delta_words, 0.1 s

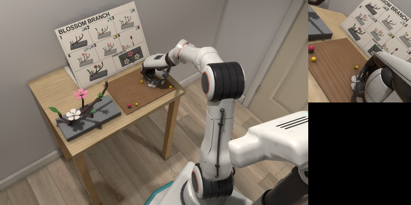R 35 984 900, 0 100 0, -82 0 57, 0, tips 24 49 155, 26 78 157, 9 62 102, -14 57 91, -30 56 82. Base. Camera 997, 3 79 62, 100 -4 0

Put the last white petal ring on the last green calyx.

R right 0 open 1t501505498i501496498m500500495r500500496l501501497 B500500500
